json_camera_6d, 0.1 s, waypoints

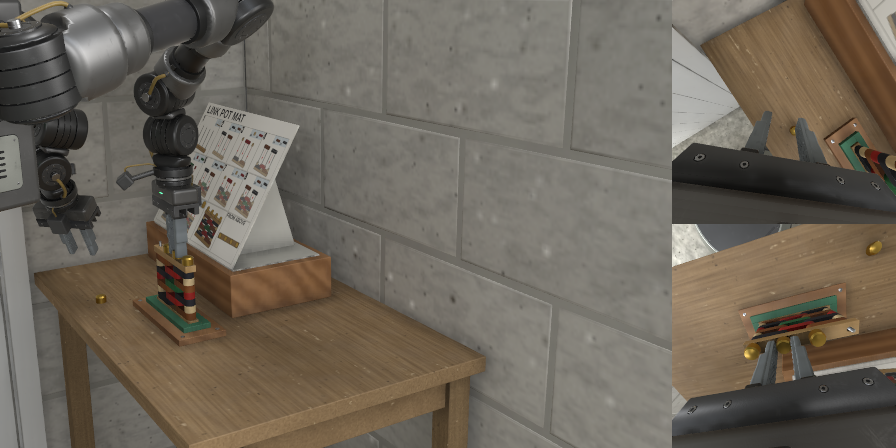R -286 45 1522, 1 96 26, -52 -22 82, 20. L -502 46 1665, 11 73 67, 98 5 -21, 34. Camera 589, -1 -96 -26
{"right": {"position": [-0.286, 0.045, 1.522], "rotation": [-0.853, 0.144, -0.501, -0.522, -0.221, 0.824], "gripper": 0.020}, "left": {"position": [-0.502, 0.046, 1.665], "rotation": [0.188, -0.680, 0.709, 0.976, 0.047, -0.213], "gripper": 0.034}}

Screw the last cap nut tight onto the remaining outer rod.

{"right": {"position": [-0.287, 0.045, 1.521], "rotation": [-0.998, 0.025, -0.064, -0.068, -0.261, 0.963], "gripper": 0.009}, "left": {"position": [-0.502, 0.046, 1.665], "rotation": [0.188, -0.680, 0.709, 0.976, 0.047, -0.213], "gripper": 0.034}}
